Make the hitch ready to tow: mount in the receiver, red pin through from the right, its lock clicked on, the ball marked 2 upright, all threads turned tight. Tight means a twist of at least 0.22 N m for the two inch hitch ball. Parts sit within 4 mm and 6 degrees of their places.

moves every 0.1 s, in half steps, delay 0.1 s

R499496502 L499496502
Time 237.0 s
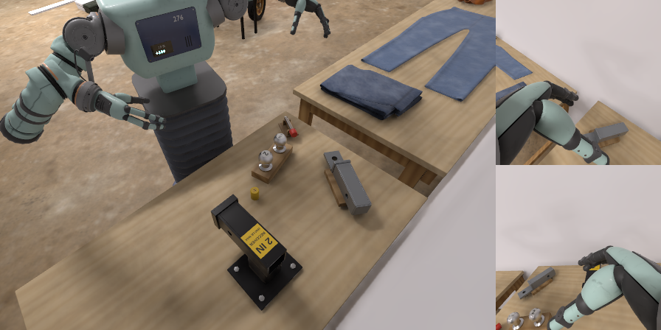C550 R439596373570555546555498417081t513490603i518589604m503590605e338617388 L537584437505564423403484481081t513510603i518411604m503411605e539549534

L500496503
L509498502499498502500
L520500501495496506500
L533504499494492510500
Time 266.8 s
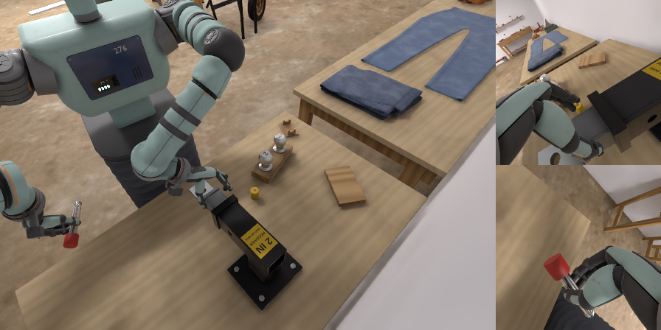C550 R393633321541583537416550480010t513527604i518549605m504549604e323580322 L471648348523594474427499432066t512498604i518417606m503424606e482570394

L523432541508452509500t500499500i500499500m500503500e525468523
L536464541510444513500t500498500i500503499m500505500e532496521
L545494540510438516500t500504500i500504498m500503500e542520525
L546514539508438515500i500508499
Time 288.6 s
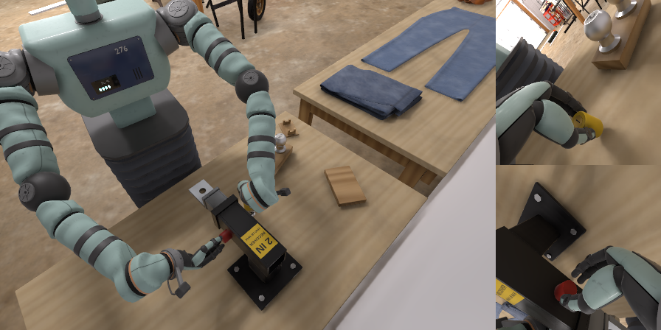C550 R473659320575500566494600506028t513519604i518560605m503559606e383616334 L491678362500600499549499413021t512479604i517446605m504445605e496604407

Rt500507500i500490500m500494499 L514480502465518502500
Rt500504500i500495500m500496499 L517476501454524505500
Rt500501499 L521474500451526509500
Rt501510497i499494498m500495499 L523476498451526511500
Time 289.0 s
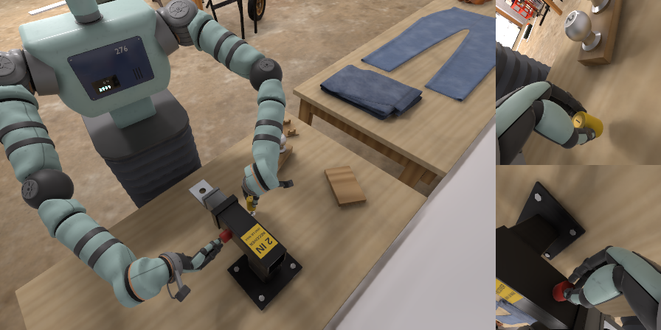C550 R472659319574500567494600507009t513528605i518549605m503550605e384615335 L493675362497598479539481410021t512479604i517446605m504445605e507601418

Rt500501500i500499500m501500500 L521478497450526513500e533512572
Rt501509497i499494498m500498499 L521478494450526516500e525518570
Rt499497502i500502501m500501501 L521478494452526520500e517518561
Rt500503499i500498499m500498500 L521478494454526521500e512518554
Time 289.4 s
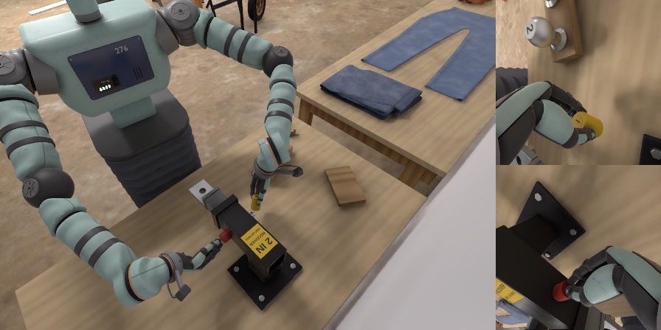C550 R472659319574500567494600506001t513533603i518546605m504547604e384615335 L499670359479579442523447419021t512479604i517446605m504445605e515603435

Rt501510496i500493497m500496498 L521478491455526522500e505524541
Rt500498501i500502501m500501500 L519480490455526525500
L517482489456526528500
L514482486457526529500
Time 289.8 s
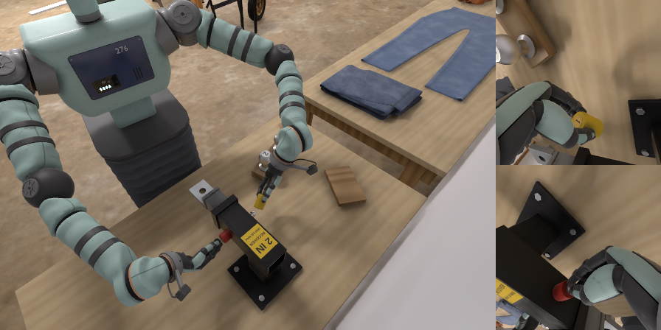C550 R472659320574500567494600506000t513536602i518544604m503545604e384615335 L502665357457554428519427434021t512479604i517446605m504445605e517608444

L513482482459526531500
L508482478463526532500
Rt500499500 L496484476471522525500
L488486477480514517500
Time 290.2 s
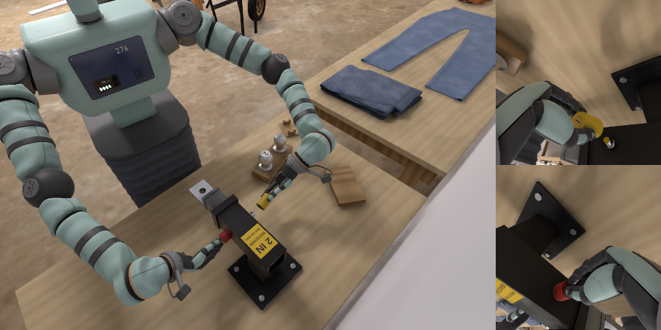C550 R473659320574500567494600506004t513531605i517547606m503548605e384615335 L506660352431513429529415457021t512479604i517446605m504445605e513613439

L487492487489506509500
L493494496
hold
hold
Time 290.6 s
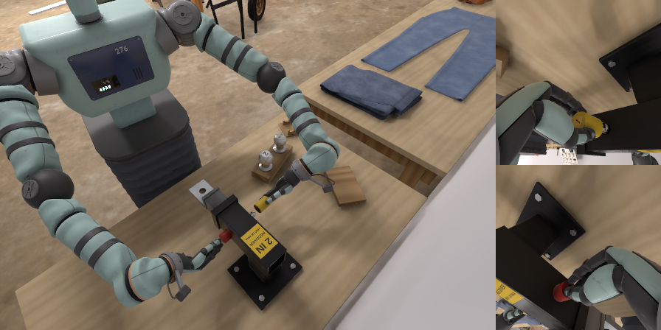C550 R472659319574500567494600506004t513531605i517547606m503548605e384615335 L504658349426500433534414463021t512479604i517446605m504445605e510614433

hold
hold
R496496502
L494498500
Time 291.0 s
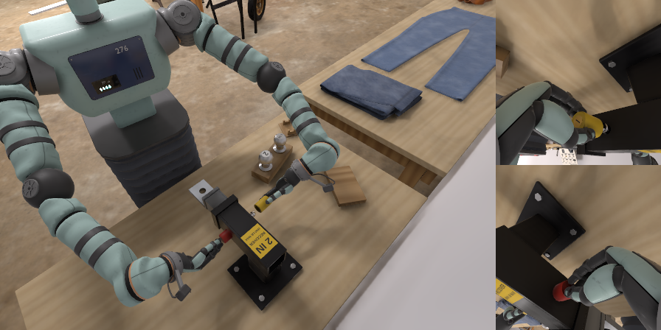C550 R473659319574500567494600506005t513531605i517547606m503548605e384615335 L504658349426500433534414463021t512479604i517446605m504445605e510614433

hold
hold
hold
R499496507 L495498496501506498500
R504496511 L494500492501512498500
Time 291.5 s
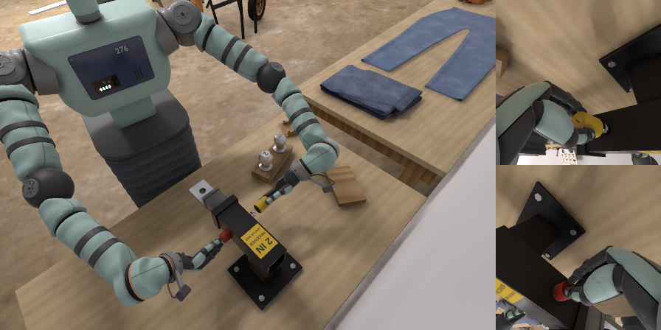C550 R472659319574500567494600506005t513531605i517547606m503548605e384615335 L504659349426500433534414463021t512479604i517446605m504445605e510615433

R505496509 L489498488500510500500
R507496511 L485498487
R507496514i501501500 L482496490t504473491
L484496491
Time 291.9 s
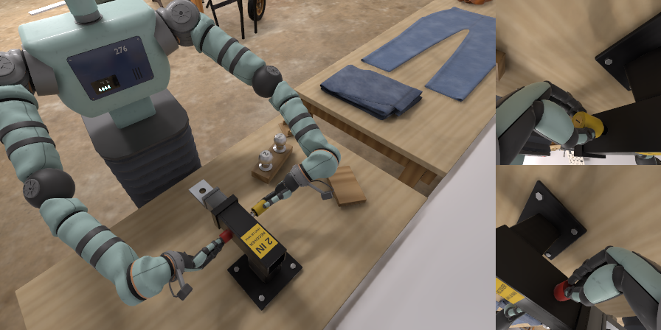C550 R473659320574500567494600507005t512530605i517547605m503548605e385615335 L502659346422500438531414460021t512479604i517446605m504445605e507613425

L485496493
Ri500501500 L487496494
L493496496
hold
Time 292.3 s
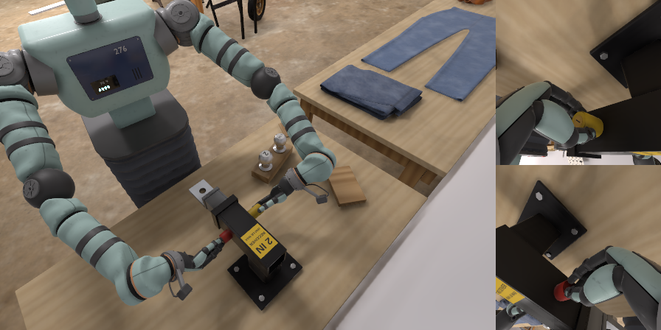C550 R473659320574500567495600507005t512530604i518548605m503548605e385615335 L499659343422501437531414460021t513479605i517446605m504445605e506614424

Rt501501500
hold
L496496502t503469487i500522490m500510496
R510496516 L491496498t504464484i499526488m500512495
R513496519 L487496494t504464483i501527487
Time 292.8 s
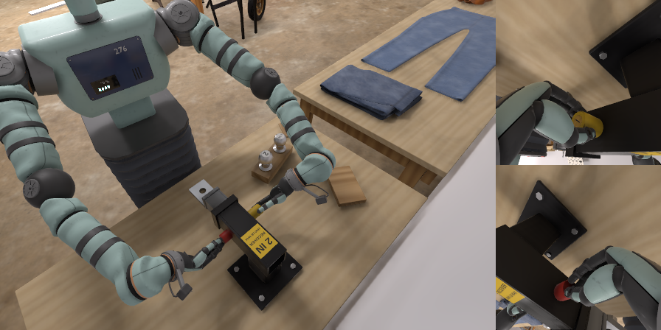C550 R473659320574500567495600507005t512530604i518548605m503548605e385615335 L498659343422501437531414460021t513479605i517446605m504445605e506614424

R513494522 L484494491t504464483
R516494524 L480494486
Ri499500500 Lt504464482i499525488m501512495
R518496525 L481494489
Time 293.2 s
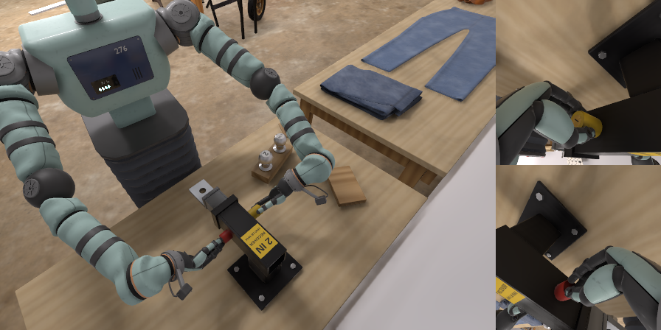C550 R473659320575500566495600507005t512531604i518548605m503548605e385615335 L498659342422501437531414460020t513478604i517446605m503445605e505614424

L482494490
hold
hold
R507496516t502494500i500508500m500506500 L488494495
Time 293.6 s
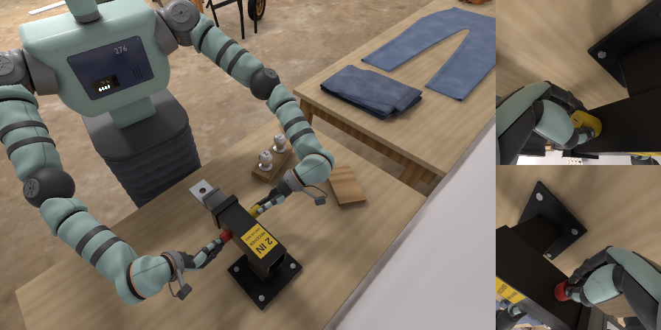C550 R473659320575499566495600507005t512531604i517548605m503548605e385615335 L498659342422501437531414460020t513478604i519447605m503445604e505614423

R498496509t503486500i500515500m500512500 L494494500
R490496497t503483500i500518499m500512500 L500496506
R482496490t501487500i501513500m500510501 L505496509501500498500
R484496491t499496500i501502500m500504500
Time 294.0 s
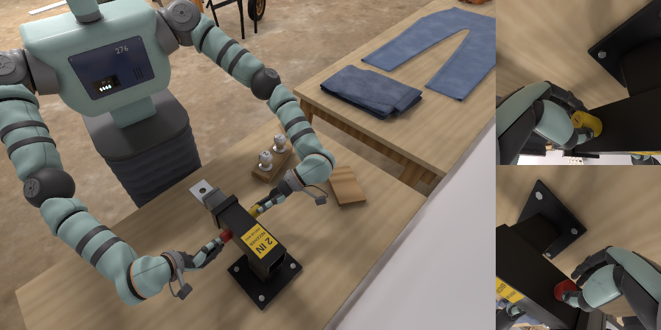C550 R473659320574500567494600507026t514520604i517560605m503557605e385615335 L498659342422500437531414461020t511478604i520447605m503445605e505614424

Rt498501500i500497501m500501500
R498494506
Rt499502500
Ri500499500
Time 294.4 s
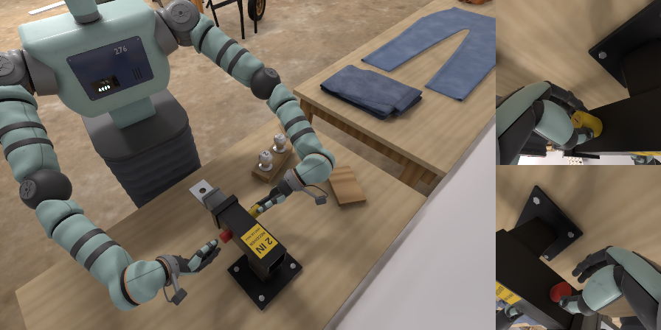C550 R471659318574500567494600507032t513517604i518562605m503561605e384615334 L498659342422501437531414460020t511478604i520447605m503445605e506614424

hold
Lt507464483m501514494
R499496507
hold
hold
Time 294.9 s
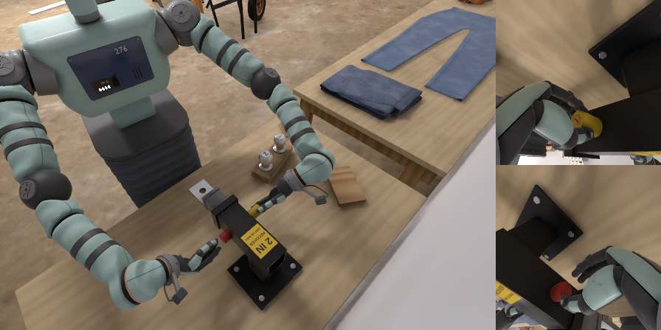C550 R471659318574500567494600507031t513518604i518561605m503561605e384615334 L498659342422501437531414460020t511478604i520447605m502445605e506614424

R498494506
hold
hold
L499496504
hold
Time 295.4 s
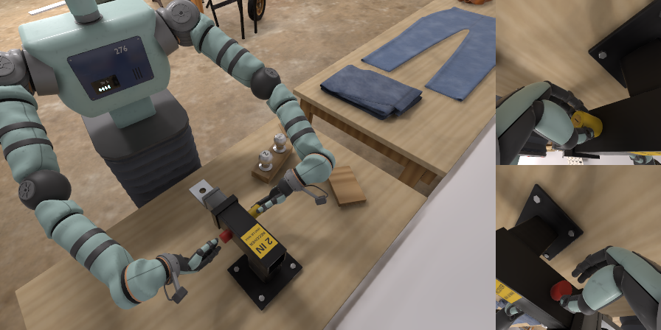C550 R471658318574500567494600507031t513518604i518561605m503561605e383615334 L498659342422501437531414460020t511478604i520447605m502445605e506614424

hold
hold
L497496503t508464483
hold
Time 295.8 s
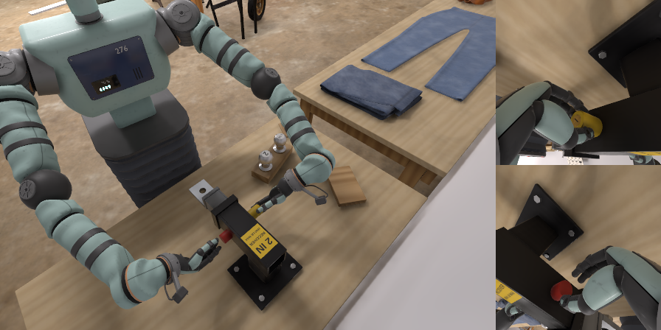C550 R471658319574500567494600506031t513518604i518561605m503561605e383615334 L498659342422501437531414460020t511478604i520447605m502445605e506614424

hold
hold
Lt505473490i497518493m501509496
Lt501492498i499505498m500503499
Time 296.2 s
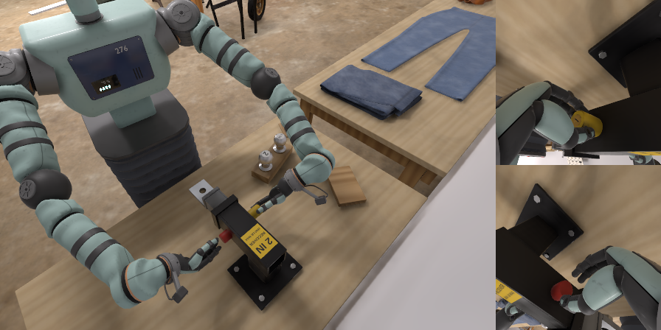C550 R471658319574500567494600506031t513518604i518561605m503561605e383615334 L498659342422501437531414460020t513478604i520447605m502445605e506614424

Lt500501500i501500500m500499500
Lt500501500i501499500m500499500
Lt500501500i500499500m500498500
Lt500502500i500498500m500498500
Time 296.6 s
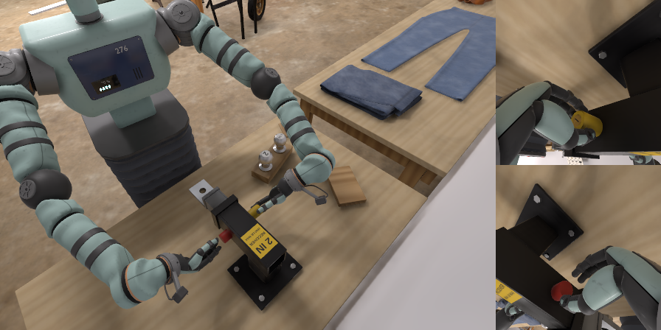C550 R471658319574500567494600506031t513518604i518561605m503561605e383615334 L498659342422501437531414460024t512480604i520445606m502443605e506614424

Lt500505500i500494500m500494500
Lt500504500i499494500m501495500
Lt500502500i498496500m501497500
Lt501499501
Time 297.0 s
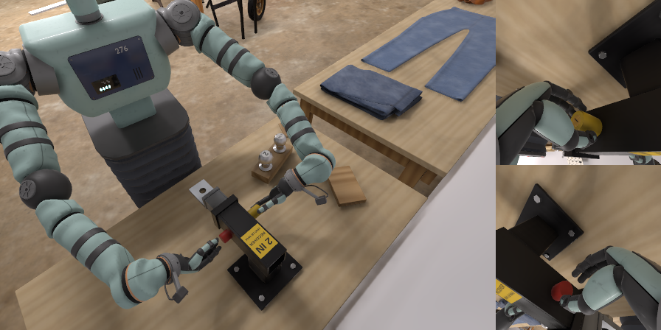C550 R471658319574500567494600506031t513518604i518561605m503561605e383615334 L498659342422501437531414460031t512483604i520441606m502440605e506614424

R493496502t500496500i500504500m500504500 L500496506t501502501i499497500m501497500
R484496491t500490500i500509500m500509500 L519496521t500508500i499491500m500492500
R468496479t500497500i500503500m500503500 L538492539t500502500i500497500m500498500
R451488465t500494500i500506500m500506500 L547480550501496498500t500506500i500494500m500495500
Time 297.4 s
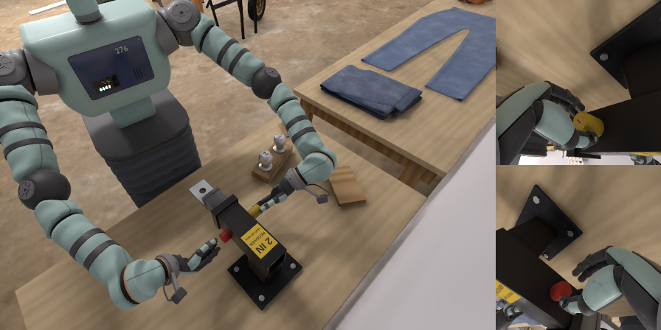C550 R470658317574500567494600506038t513514604i518565605m503565605e383615334 L500659344422501437531414460039t513486605i518435606m503435605e506613425

R439476457t500491500i500509500m500509500 L545466559508490496500t500509500i500491500m500491500
R431462455t500486500i500514500m500514500 L535452574521476494500t500512500i500488500m500487500
R428450458i500510500 L519442586530462492500
R428440461 L506444589536456491500
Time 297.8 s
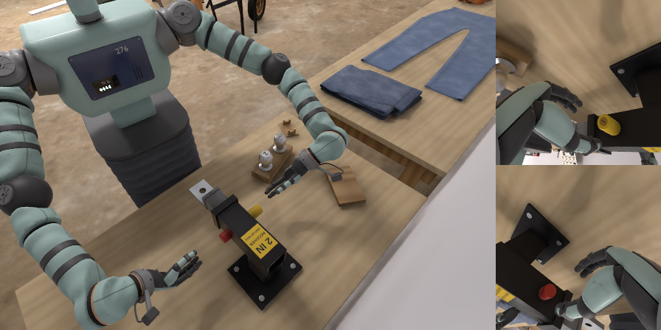C550 R458654308574500567494600506058t513504605i518575606m503575605e373613328 L511653357429509430533416456058t512496605i518425606m503425606e515609442

R430434462 L497452584539454494500
R434434463 L492462574540454499500
R442438467 L489468569541454503500
R458452475 L489474566540452508500
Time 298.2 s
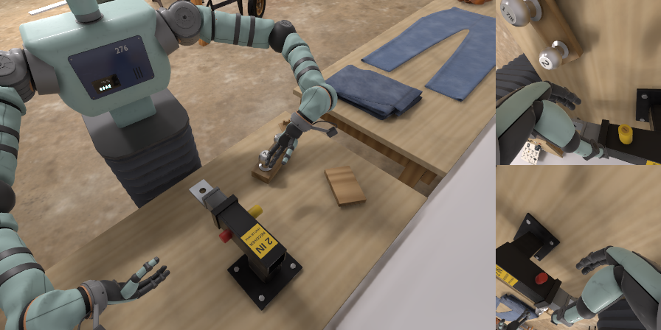C550 R443641299574500567494600506070t513498604i518580606m503581605e360607322 L512644375458535416546428447068t512501605i518421606m503420605e520598468

R473466485 L489478563541452511500
R485480496 L487484562540452515500
L485488561537452518500
L487492559536454522500
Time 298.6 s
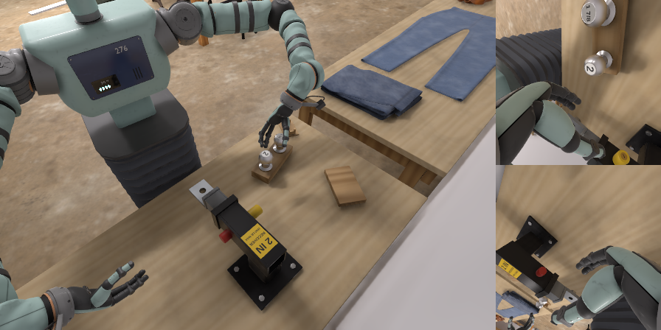C550 R437633295574500567494600506070t513498604i518580606m503581605e356602321 L511641389486559420570449450068t512501605i518421606m503420605e519587481

L487498557535454524500
L485506552532452527500
L484516550530452530500
L485536542526454532500
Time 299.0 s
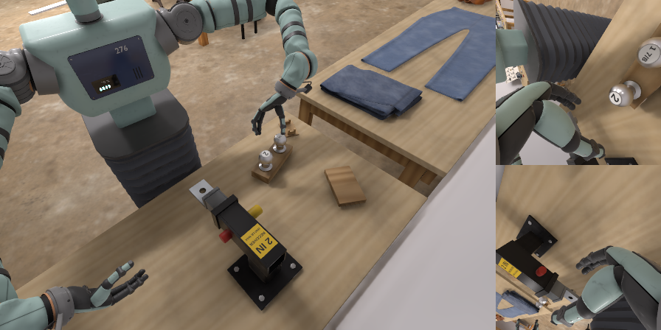C550 R437633295574500567494600506070t513498604i518580606m503581605e356602321 L509641402500577436592475471068t512501605i518421606m503420605e516580489

L489554532521458531500
L491558516513472522500
L494552500505488509500
R497498500 L495530496
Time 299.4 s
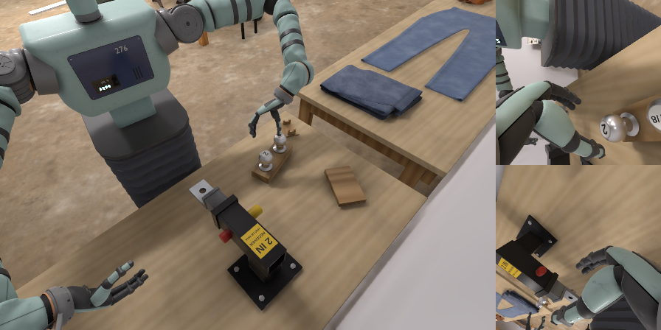C550 R437633295574500567494600506070t513498604i518580606m503581605e356602321 L506653409500586449600499498068t512501605i518421606m503420605e515582492

L497506497500500500500
hold
hold
hold
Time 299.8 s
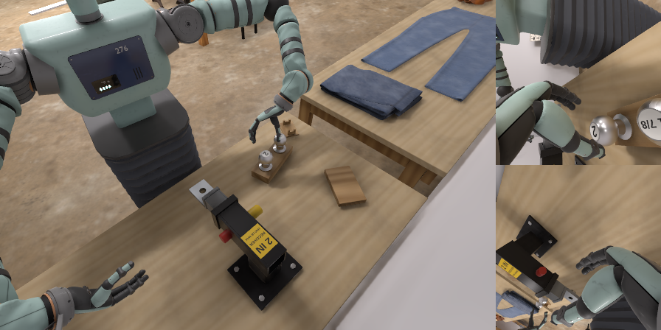C550 R437634295574500567494600506070t513498604i518580606m503581605e356602321 L506657409500586450600500499068t512501605i518421606m503420605e516586492

hold
L499496502
R498498499 L500496503
L499496502
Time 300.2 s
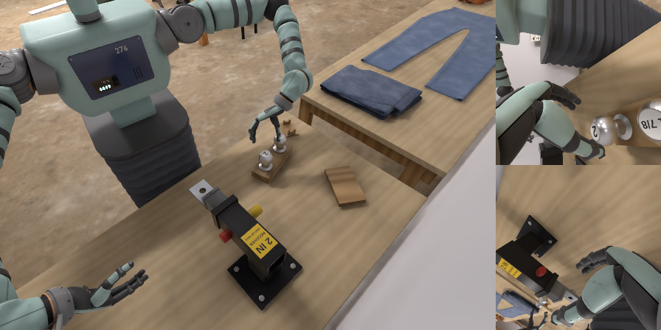C550 R437634295574500567494600506070t513498604i518580606m503581605e356602321 L506657409500586450600500499068t512501605i518421606m503420605e516586492

hold
hold
hold
L496516489
L495536475
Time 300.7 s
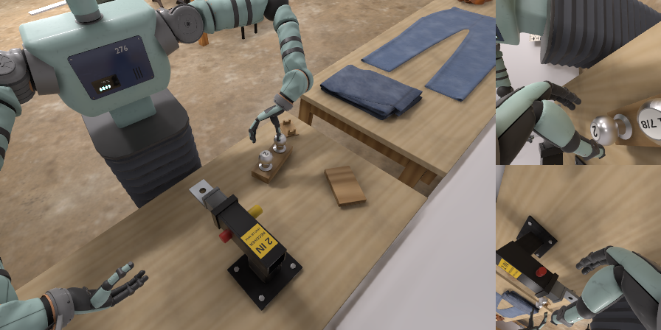C550 R437634294574500567494600506070t513498604i518580606m503581605e357602321 L506657408500586450600500499068t512501605i518421606m503420605e516585492

L496544471
L498542475t500498500i500501500m500502500
L497536479501498498500t500496500i500503500m500505500
L496528483
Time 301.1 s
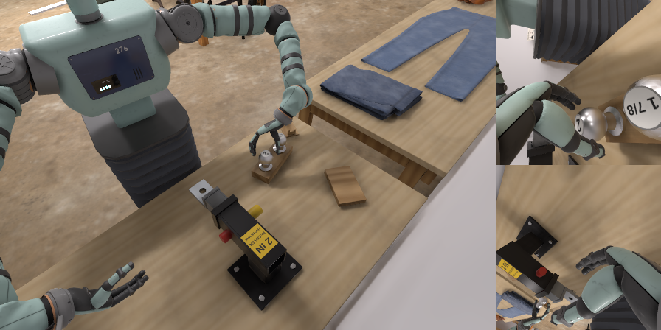C550 R437634294574500567494600506070t513498604i518580606m503581605e357602321 L506667402499587450600500499066t512500605i518421606m503421605e517595486

L496512492t500496500i500503500m500505500
L498500499t500496500i500503500m500505500
L499498502t500496500i500503500m500505500
Lt500496500i500503500m500505500
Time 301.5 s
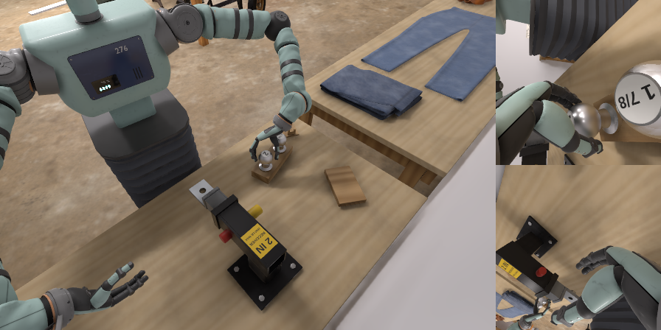C550 R437634294574500567494600506070t513498604i518580606m503581605e357602321 L506670400500587450600500500058t513496605i518425606m503427605e517599484

Lt500496500i500503500m500505500
Lt500496500i500503500m500505500
Li500503500m500502500
Lt500496500i500504500m500500499
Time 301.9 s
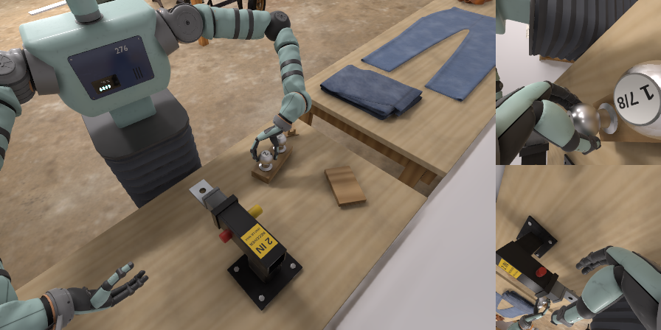C550 R437634294574500567494600506070t513498604i518580606m503581605e357602321 L506670400500587450600500500048t513491605i518429606m503432606e517599484

Lt500501500
Li500504500
Lt500496500i500502500m500502500
Lt501485498i500509499m500505500
L499494502t502475495i499515497m500508499
L499478502t502473493i499518496m500510498
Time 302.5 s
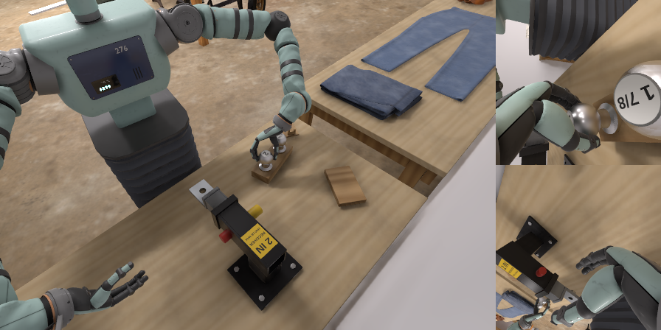C550 R437634294574500567494600506070t513498604i518580606m503581605e357602321 L506670400500587450600500500044t513489605i518432606m503432605e517599484

L497460500t502472493i499519496m501512497
L496448502t500473493
L492436501500502500500
L479424490500504500500t499473493i499519496
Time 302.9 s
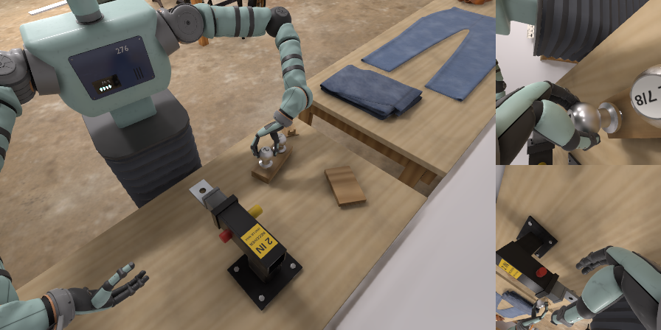C550 R437634294574500567494600506070t513498604i518580606m503581605e357602321 L506665400500587450600500500042t515487605i518433605m503433605e517595485

L464418475500506500500
L448424462499510502500
L438430453499512502500
L430438447500512500500
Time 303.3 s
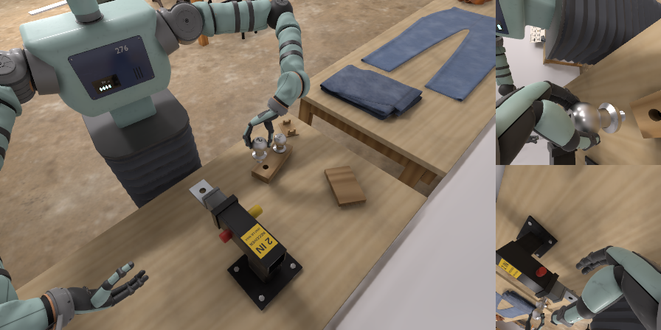C550 R437634294574500567494600506070t513498604i518580606m503581605e357602321 L499649395498587450600500495042t514487605i518433605m504434605e519589483

L426446445500514500500
L423454446499514502500
L421458444499514502500
L421464442497514500500
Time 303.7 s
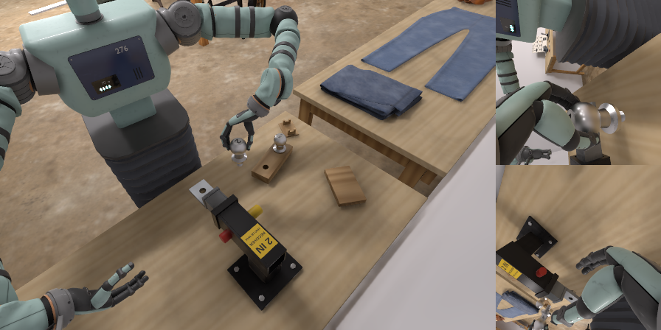C550 R437634294574500567494600506070t513498604i518580606m503581605e357602321 L485639384493587451599500486042t514487605i518433605m504434605e521592469

L421474442497514500500
L421488442499514502500
L424502444500514500500
L444518461500510500500t498473492
